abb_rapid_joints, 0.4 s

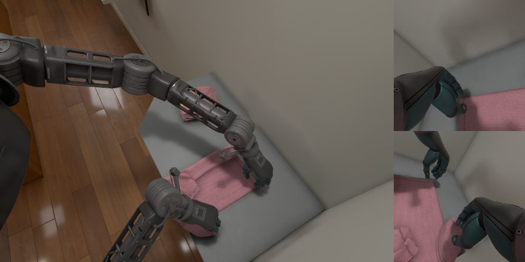R joints 23 12 -45 105 -8 -95 60, 512 -55 72, 0 1 -100, 96 -30 0, 24, tips 15 27 124, 21 66 125, 4 67 125, -13 67 121. L joints 65 19 -76 56 72 -45 -7, 695 63 61, -1 -1 -100, -76 65 0, 22, tips 15 -28 124, 21 -66 126, 4 -65 125, -12 -66 121. Torso joints 373. Base. Camera 464 -200 816, 6 53 -85, 100 -7 2
T_ROB_R: MoveAbsJ [22.9,11.5,-44.6,105.5,-7.7,-95.5,59.7], vmax, fine, tool0;
T_ROB_R: g_MoveTo 24.3;
T_ROB_R: Set_thumb [14.7,27.1,124.2];
T_ROB_R: Set_index [20.7,66.3,125.1];
T_ROB_R: Set_middle [4.0,66.5,125.4];
T_ROB_R: Set_ring [-12.7,67.0,121.4];
T_ROB_L: MoveAbsJ [65.0,18.7,-75.6,55.9,71.8,-44.9,-6.8], vmax, fine, tool0;
T_ROB_L: g_MoveTo 22.0;
T_ROB_L: Set_thumb [15.1,-28.4,124.1];
T_ROB_L: Set_index [20.7,-65.6,125.7];
T_ROB_L: Set_middle [4.2,-65.3,125.1];
T_ROB_L: Set_ring [-12.4,-66.1,121.2];
Set_torso [373.1];
Set_base [0.0,0.0,0.0];

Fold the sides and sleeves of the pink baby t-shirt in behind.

T_ROB_R: MoveAbsJ [23.6,9.9,-43.9,103.4,-10.4,-98.6,62.7], vmax, fine, tool0;
T_ROB_R: g_MoveTo 24.5;
T_ROB_R: Set_thumb [15.0,27.5,124.6];
T_ROB_R: Set_index [20.7,65.9,125.0];
T_ROB_R: Set_middle [4.0,66.6,125.4];
T_ROB_R: Set_ring [-12.7,67.1,121.3];
T_ROB_L: MoveAbsJ [65.5,16.4,-75.7,53.6,70.8,-44.8,-5.2], vmax, fine, tool0;
T_ROB_L: Set_thumb [15.1,-28.6,123.9];
T_ROB_L: Set_index [20.7,-65.5,125.8];
T_ROB_L: Set_middle [4.1,-65.4,125.0];
T_ROB_L: Set_ring [-12.4,-65.9,121.1];
